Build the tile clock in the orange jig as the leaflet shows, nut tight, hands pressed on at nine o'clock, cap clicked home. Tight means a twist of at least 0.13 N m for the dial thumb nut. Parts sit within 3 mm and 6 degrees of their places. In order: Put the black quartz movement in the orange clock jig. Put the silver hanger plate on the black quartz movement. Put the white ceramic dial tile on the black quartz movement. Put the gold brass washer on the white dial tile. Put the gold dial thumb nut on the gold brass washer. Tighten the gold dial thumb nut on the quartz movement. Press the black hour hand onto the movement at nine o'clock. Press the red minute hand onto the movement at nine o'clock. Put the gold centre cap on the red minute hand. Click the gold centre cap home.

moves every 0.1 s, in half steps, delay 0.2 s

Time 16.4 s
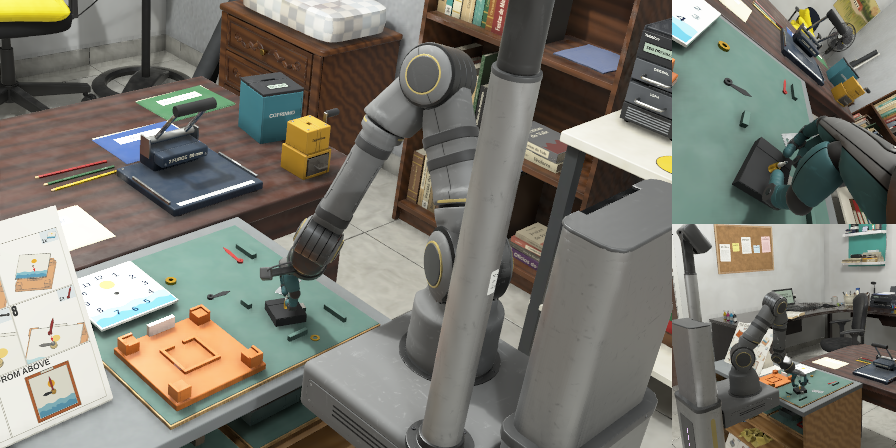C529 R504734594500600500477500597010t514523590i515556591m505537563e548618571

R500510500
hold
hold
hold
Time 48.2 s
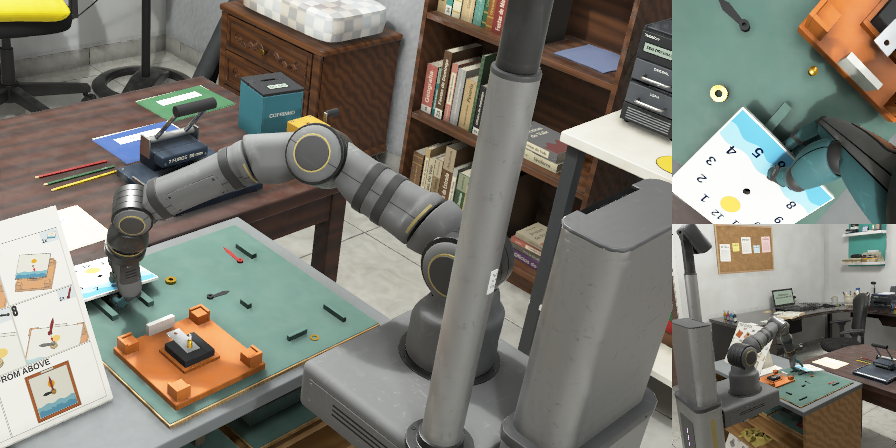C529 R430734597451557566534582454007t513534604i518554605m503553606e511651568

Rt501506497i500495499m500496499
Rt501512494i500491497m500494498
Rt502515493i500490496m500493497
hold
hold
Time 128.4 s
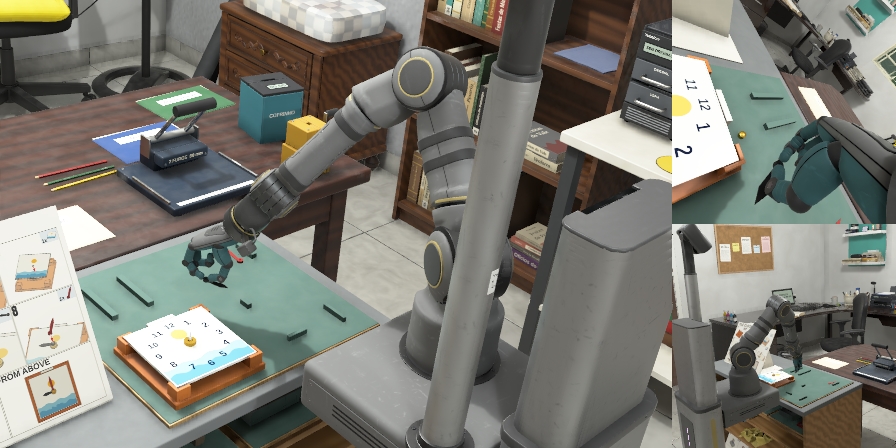C529 R469724590501600500411501545002t515528590i515548592m505537555e547621575

R499496449502588501500
R500498447502590501500
R498498446503590500500
R498500446501588498500e428532486
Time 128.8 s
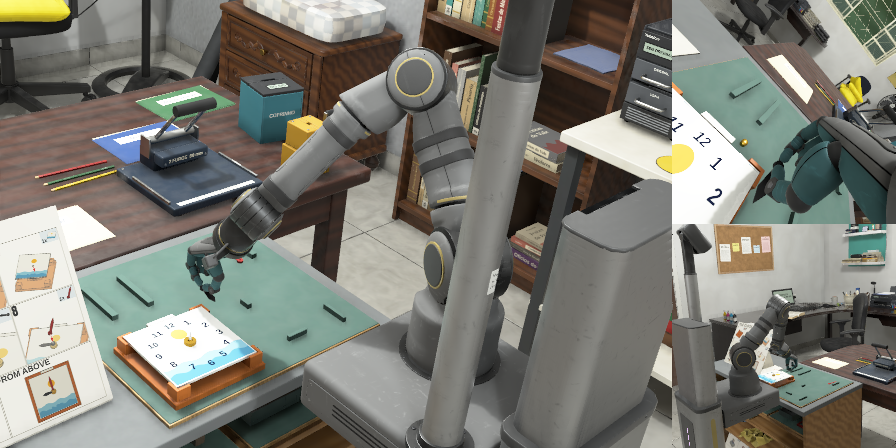C529 R469723582500600500442500581002t515528591i515548592m505537555e540622572

R498500446501588498500e428538486
R500500447500588500500i501497499e431542485
R501498446500588500500t499503499m500500501
R501498446501588498500m500500502
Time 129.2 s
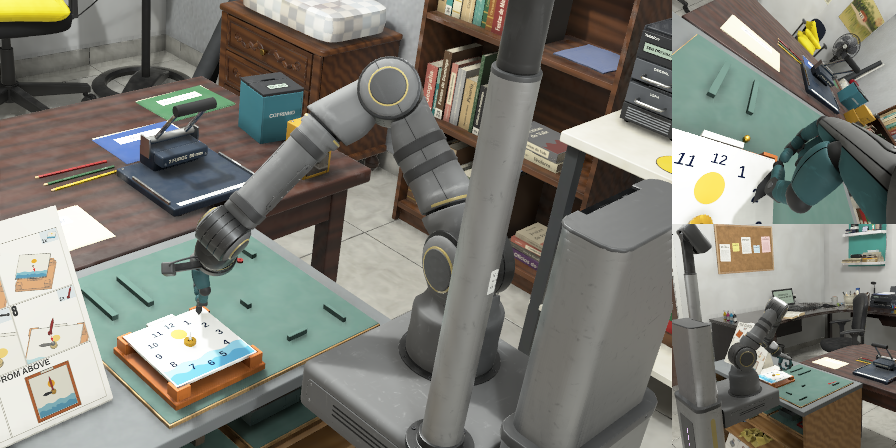C529 R468723573500600500487500599002t515528591i515548592m505537555e529627570

R498498446501588498500
R498500446501588498500
R499500449500584500500
R500506457500572500500
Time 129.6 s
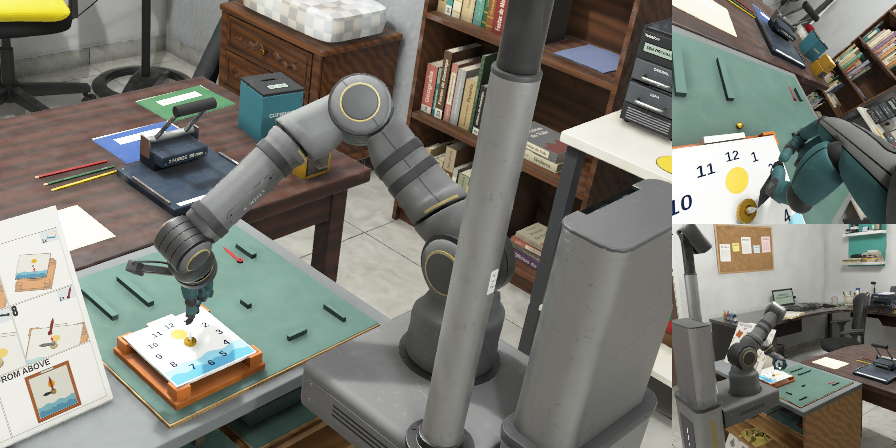C529 R468723565500600500535500594001t514528591i516548592m505537556e519634566

R501510468500556500500i500497498
R500510480500534500500t501503499
R502506491500518500500
R501502498
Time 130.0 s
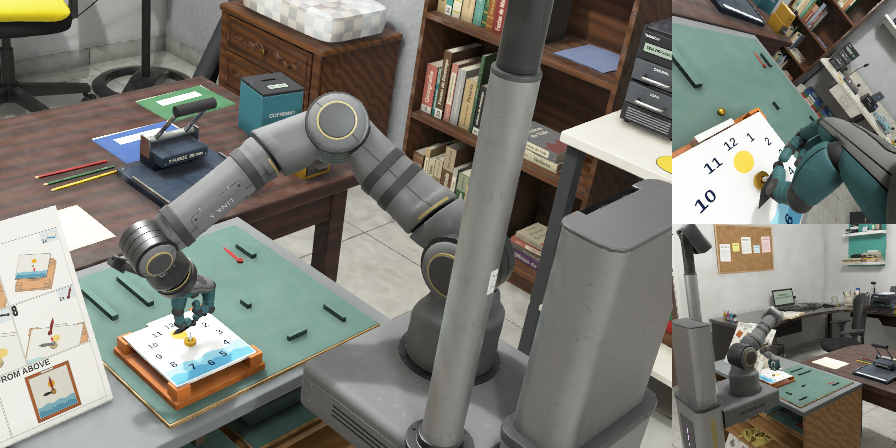C529 R468724558500600500567500574002t514528591i516548592m505537557e514639564

hold
hold
hold
hold
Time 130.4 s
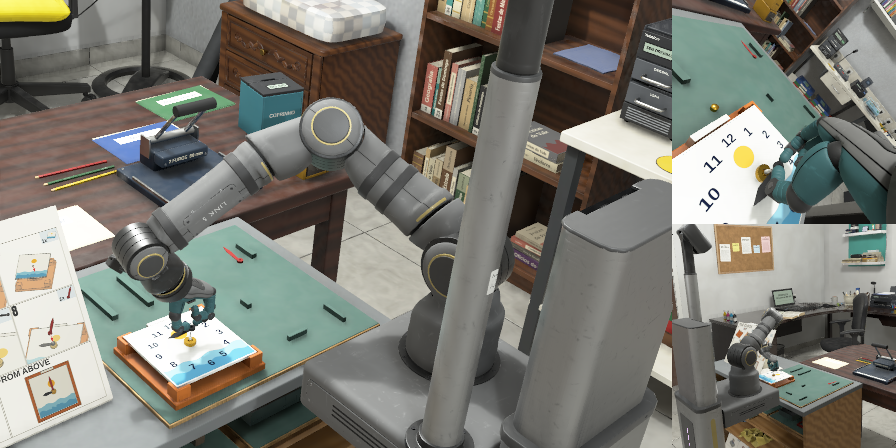C529 R468725557500600500571499570002t515528591i515548592m505537557e513640564

R500500503
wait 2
R500500503500496500500
R500502503500492500500
R500504503500488500500
R502508501500490500500
R500510500500492500500
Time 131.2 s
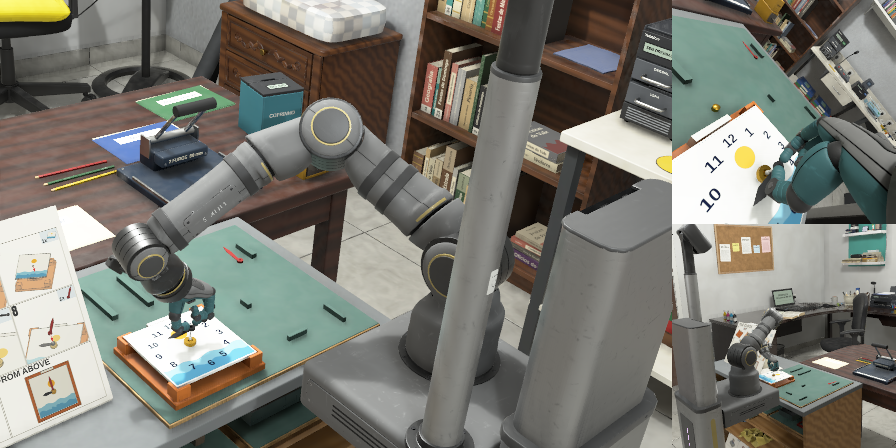C529 R467725557500600501569499572002t515528591i515548592m505537557e513640564

R500512500
R500512500
R502512501
R502512501
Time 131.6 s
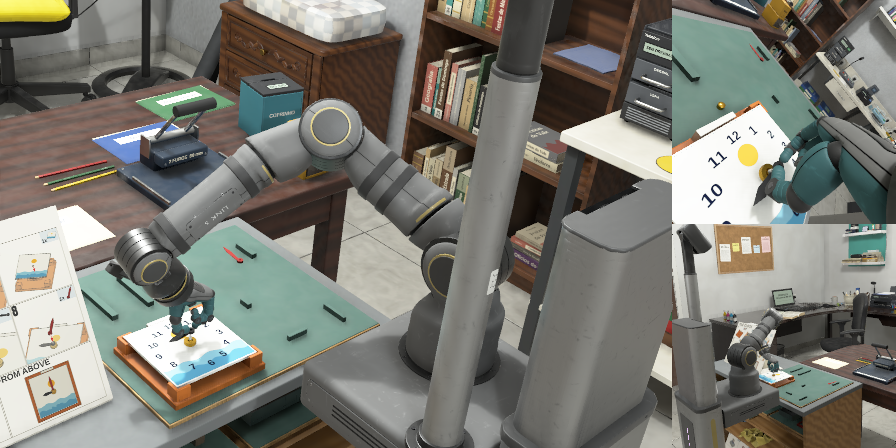C529 R467727557500600501566499575002t515528591i515548592m505537557e513640563

R502512501
R502510501
R502498501
hold
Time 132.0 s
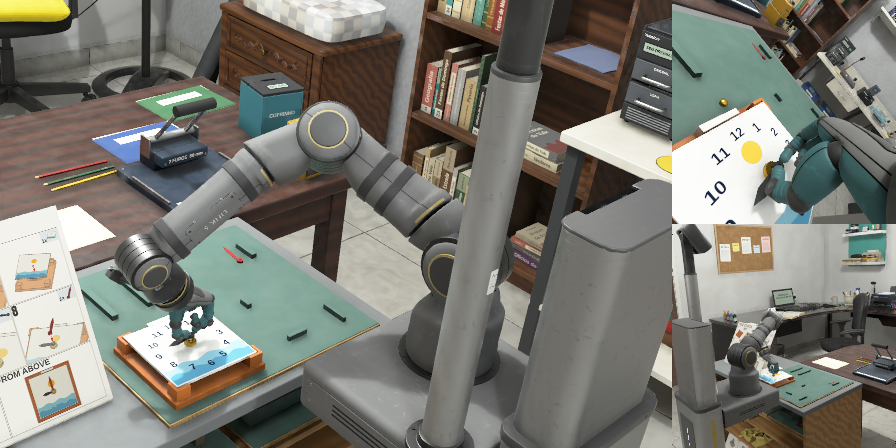C529 R467729557500600501566499575002t515528591i515548592m505537557e513641563

hold
hold
hold
hold
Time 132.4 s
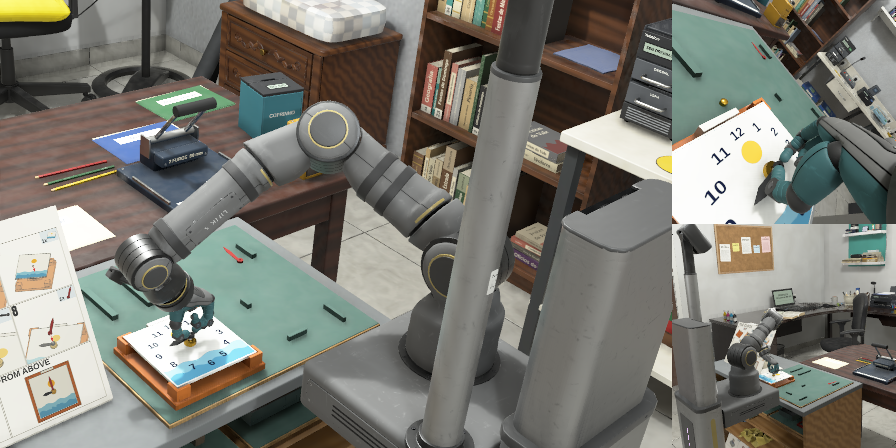C529 R467729557500600501566499575002t515528591i515548592m505537557e513641564

hold
hold
R500500500
hold
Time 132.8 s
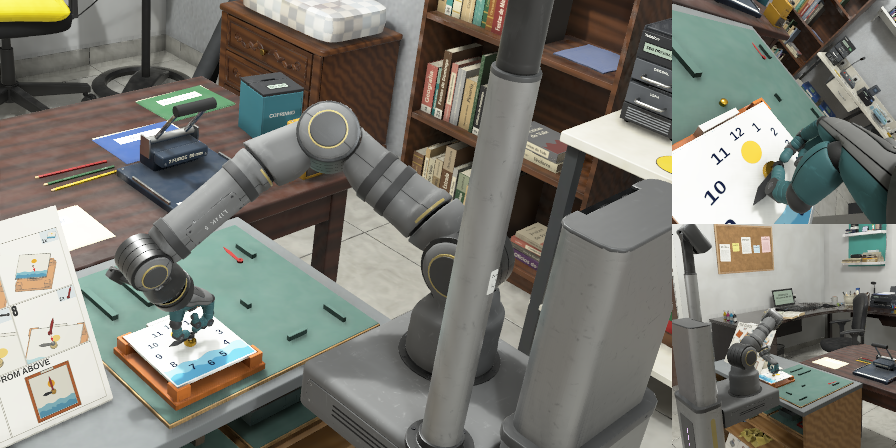C529 R467729557500600501566499575002t515528591i515548592m505537557e513641564

R500500503t500503498i500498499
hold
R499500504
hold
R499500502
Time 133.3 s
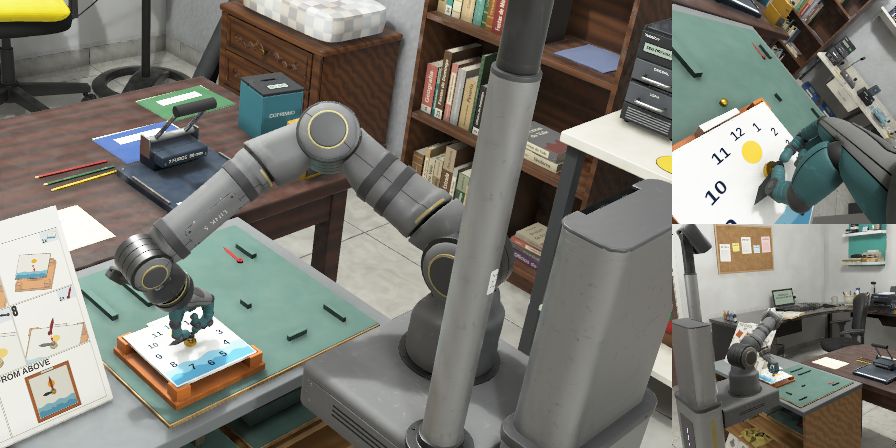C529 R467729557500600501566499575002t515528590i515548592m505537557e513641564

R500500500
hold
R501500498
R503500500
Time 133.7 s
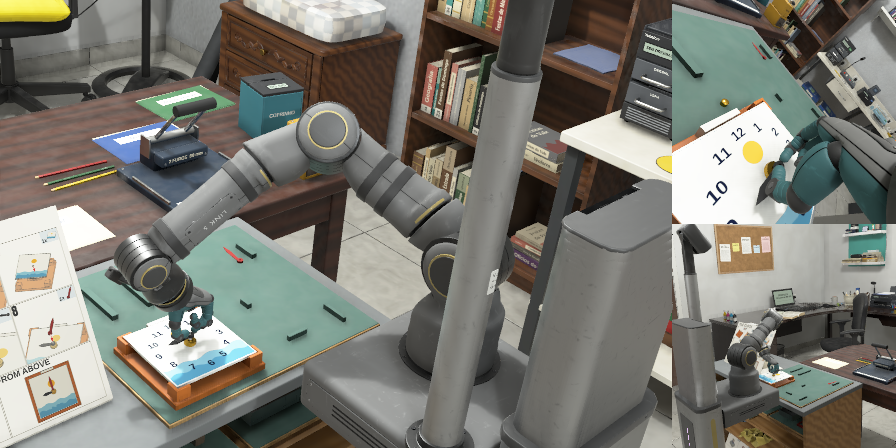C529 R467729557500600501566499575002t515528590i515548592m505537557e512641563

hold
R500500503
R500502503
R500506503
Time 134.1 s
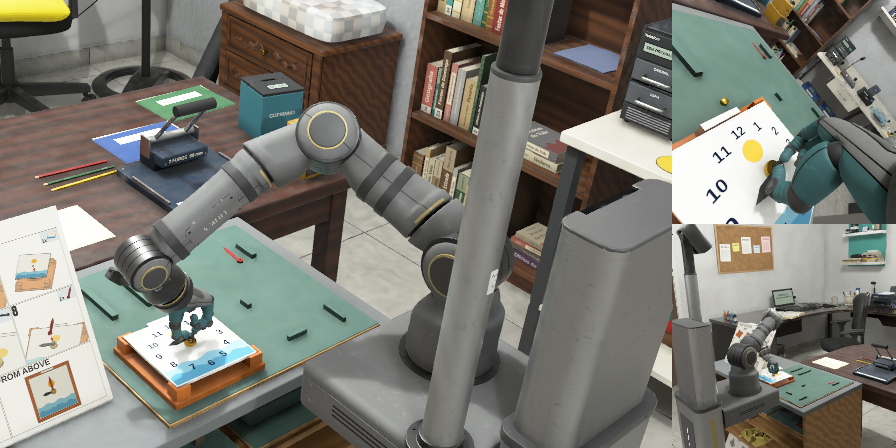C529 R467729557500600501566499575002t515529590i515549592m505537557e512641563

hold
hold
hold
hold
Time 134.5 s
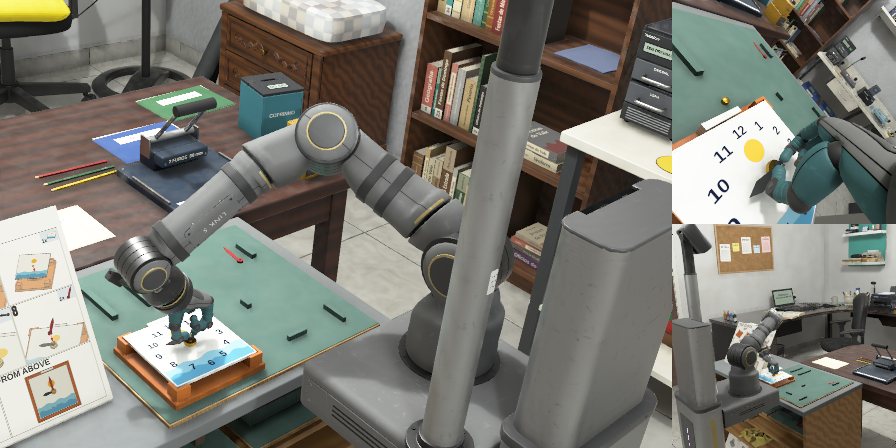C529 R467730557500600501566499575001t515529590i515548592m505537557e512642563

R502500501500490500500
R502500501500480500500
R500500503499472502500
R500500503499470502500
R500500503500476500500
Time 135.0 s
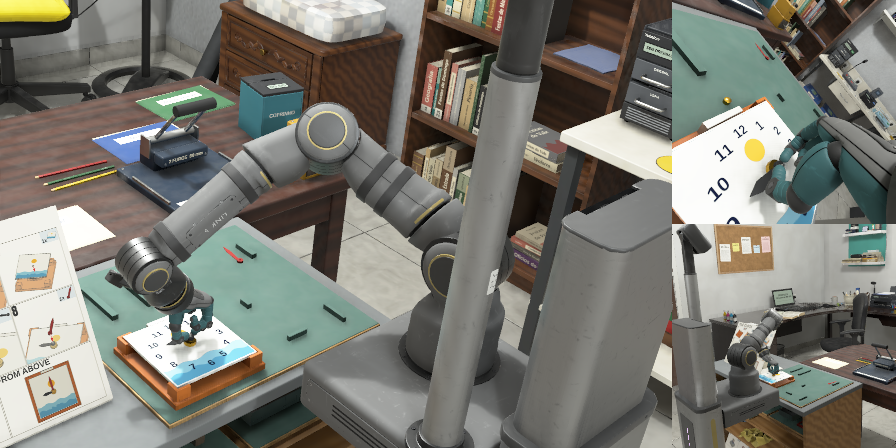C529 R467730557500600501561499579001t515529590i515548592m505537557e513641563

hold
hold
hold
hold
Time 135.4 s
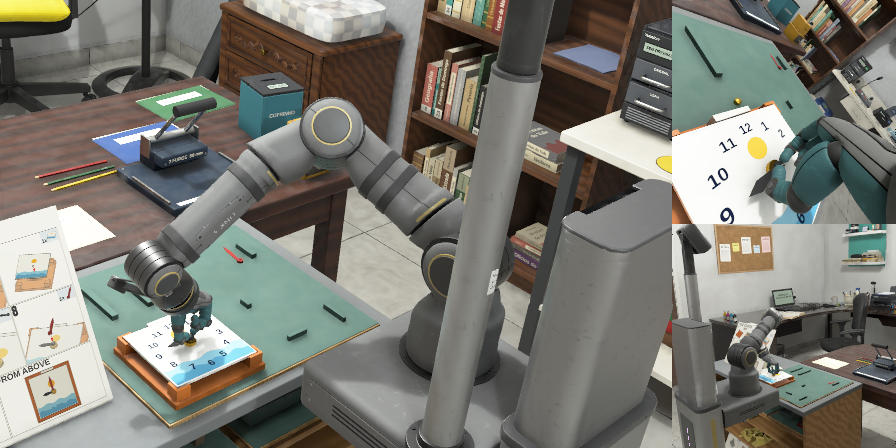C529 R467730557500600501551499586001t515529590i515548592m505537557e514639563

R502500501500496500500i500497499
R502500501500492500500t500504499
R502504501t500503499
R500508503
